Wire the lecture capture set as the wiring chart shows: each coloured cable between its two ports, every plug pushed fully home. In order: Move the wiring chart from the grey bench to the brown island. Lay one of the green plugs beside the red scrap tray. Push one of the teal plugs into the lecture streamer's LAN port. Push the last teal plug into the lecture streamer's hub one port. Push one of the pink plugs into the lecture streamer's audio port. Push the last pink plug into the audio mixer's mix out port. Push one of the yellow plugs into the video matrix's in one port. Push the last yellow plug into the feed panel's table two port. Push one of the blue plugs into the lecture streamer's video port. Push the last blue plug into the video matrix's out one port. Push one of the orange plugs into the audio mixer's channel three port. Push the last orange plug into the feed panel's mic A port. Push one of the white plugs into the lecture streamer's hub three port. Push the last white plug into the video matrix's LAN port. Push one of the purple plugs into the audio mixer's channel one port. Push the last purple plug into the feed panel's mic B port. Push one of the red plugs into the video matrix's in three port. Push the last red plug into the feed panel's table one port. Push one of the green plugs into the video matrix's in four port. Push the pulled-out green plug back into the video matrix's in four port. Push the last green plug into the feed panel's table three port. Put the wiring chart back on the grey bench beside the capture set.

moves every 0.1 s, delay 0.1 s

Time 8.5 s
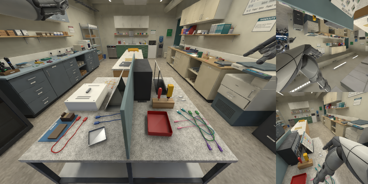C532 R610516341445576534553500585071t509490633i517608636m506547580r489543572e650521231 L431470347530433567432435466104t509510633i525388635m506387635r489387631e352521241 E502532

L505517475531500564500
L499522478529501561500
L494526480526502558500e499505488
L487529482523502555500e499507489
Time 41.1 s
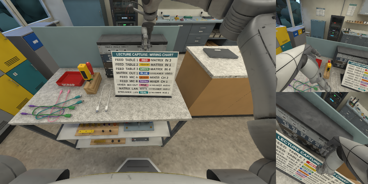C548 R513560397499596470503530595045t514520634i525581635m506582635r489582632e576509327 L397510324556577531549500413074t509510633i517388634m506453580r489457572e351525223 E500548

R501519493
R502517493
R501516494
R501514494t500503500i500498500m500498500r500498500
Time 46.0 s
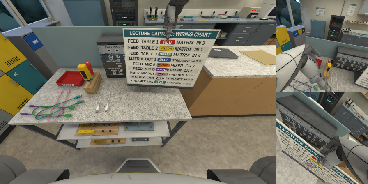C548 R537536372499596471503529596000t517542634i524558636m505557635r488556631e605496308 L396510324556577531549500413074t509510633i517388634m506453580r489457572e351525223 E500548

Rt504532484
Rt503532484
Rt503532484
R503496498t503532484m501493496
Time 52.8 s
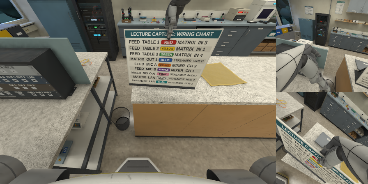C549 R538536371499596470503530595000t517542634i524559636m506557635r489555632e605496307 L396510323556577531549499413074t509510633i517388634m506453580r489457572e351525222 E500548

Rt500532484
Rt500532484
Rt500532484r500496499
Rt500532484
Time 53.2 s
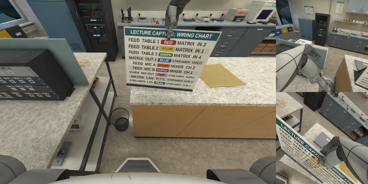C548 R538536371499596471503529596000t517542634i524558636m506558635r489556632e606496308 L396510323556577531549500413074t509510633i517388634m506453580r489457572e352525223 E500548

Rt500532484r500496498
Rt500532484r500495498
Rt500532484
Rt500532484m500494497r500496498
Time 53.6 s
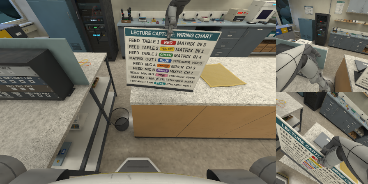C549 R538536372499595470503530595000t517542634i524558636m506557635r489555632e605496308 L397510324556577531549499413074t509510633i517388634m506453580r489457572e351525222 E500548

Rt500532484
Rt500532484
Rt500532484r500497499
Rt499532484
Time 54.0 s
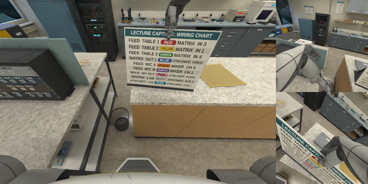C548 R538536372499596471503529596000t517542634i524558636m506557635r489555632e605496308 L396510324556577531549500413074t509510633i517388634m506453580r489457572e351525223 E500548

Rt499532484
Rt499532484r500495498
Rt499532484
Rt499532484
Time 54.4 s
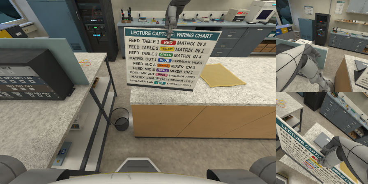C549 R538536372499596471503530596000t517542634i524558636m507558635r489555632e605496308 L396510324556577531549500413074t509510633i517388634m506453580r489457572e351525222 E500548

Rt499532484
Rt499532484
Rt499532484
Rt499532484
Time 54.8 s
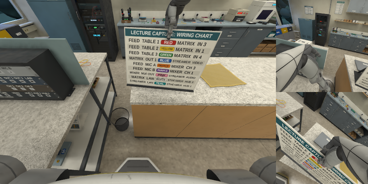C549 R538536372499596471503529596000t517542634i524558636m507557635r489555632e605496308 L396510324556577531549500413074t509510633i517388634m506453580r489457572e351525222 E500548

Rt499532484
Rt499532484
Rt499532484
Rt499532484
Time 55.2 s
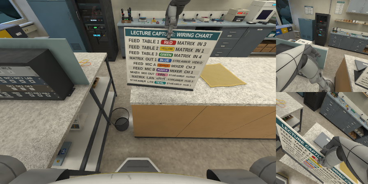C549 R538536372499596471503529596000t517542634i524558636m507557635r489555632e605496308 L396510324556577531549500413074t509510633i517388634m506453580r489457572e351525222 E500548

Rt499532484
Rt499532484
Rt499532484
Rt499532485
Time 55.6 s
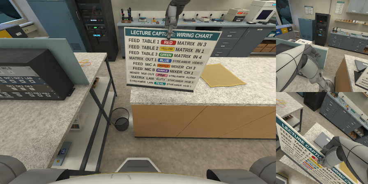C549 R538536372499596471503529596000t517542634i524558636m507557635r489555632e605496308 L396510324556577531549500413074t509510633i517388634m506453580r489457572e351525222 E500548

Rt498532485
Rt498532485m500495498
Rt498532484
Rt498532484
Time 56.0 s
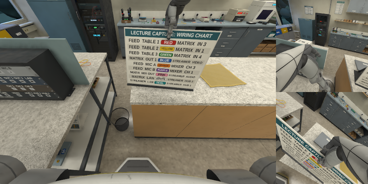C549 R538536372499596471503529596000t517542634i524558636m507557635r489555632e605496308 L396510324556577531549500413074t509510633i517388634m506453580r489457572e351525222 E500548

Rt498532484
Rt498532484
Rt498532484
Rt498532484
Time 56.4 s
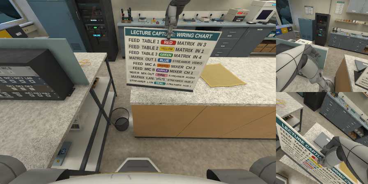C549 R538536372499596471503529596000t517542634i524558636m507558635r489555632e605496308 L396510324556577531549500413074t509510633i517388634m506453580r489457572e351525222 E500548

Rt498532484
Rt498532484
R502498498t498532484r500495498
R509504497t498532485
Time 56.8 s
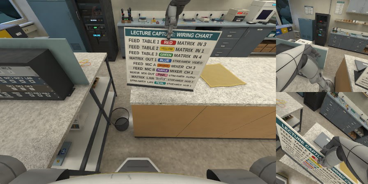C549 R538536372499596471503529596000t517542634i524558636m507558635r489555632e605496308 L396510324556577531549500413074t509510633i517388634m506453580r489457572e351525222 E500548

R517511496t498532485
R524518495500499500500t498532485
R526521495500498500500t498532484r501494497
R523522495500497500500t498532484
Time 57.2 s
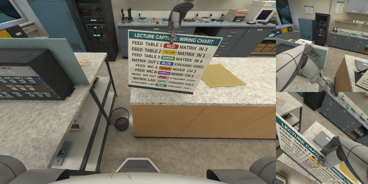C549 R545543370499596471502529596000t517542634i524558636m507558635r488555632e613500305 L397510324556577531549499413074t509510633i517388634m506453580r489457572e351525223 E500548

R518522495500497500500t498532485
R512520496500497500500t498532485r500496498
R508517497t498532485
R504514498499499500500t498532485r500497499
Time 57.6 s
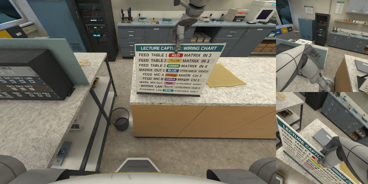C549 R551552369501596471498529596000t517542634i524559636m507557635r489554631e618504303 L396510324556577531549500413074t509510633i517388634m506453580r489457572e351525222 E500548

R502512499t498532485
R501510499t498532485r500496498
R500507499t498532485r500495498
R501504503t498532485
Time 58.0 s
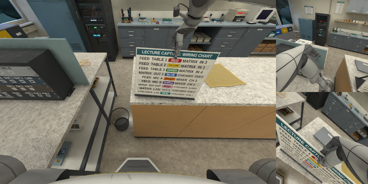C549 R552559369501595470498530595000t517542634i524558636m507558635r489555632e620508304 L396510324556577531549500413074t509510633i517388634m506453580r489457572e351525222 E500548

R500501508t497532485
R500500512t497532485e493501507
R500500513t497532485e492501507
R500501512t497532485i497479490e493502507
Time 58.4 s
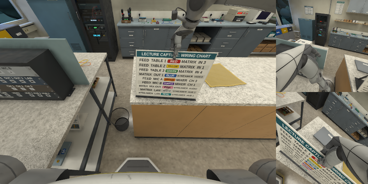C548 R552561372501595470498530595000t517542634i524558636m507557635r489555632e618508306 L396510324556577531549500413074t509510633i517388634m506453580r489457572e351525223 E500548

R500501512t497532485
R500501511t497532485r500495497
R500501510t497531485r500494497
R500501509501500500500t497531485
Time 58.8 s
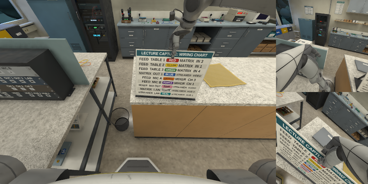C548 R552563378501595470497530595000t517542634i523558636m507557635r489555632e615510309 L396510324556577531549500413074t509510633i517388634m506453580r489457572e351525222 E500548

R500501509t497531485r500495498
R500501509t497531485
R500501508t497531485r500494497
R501501507t497531485
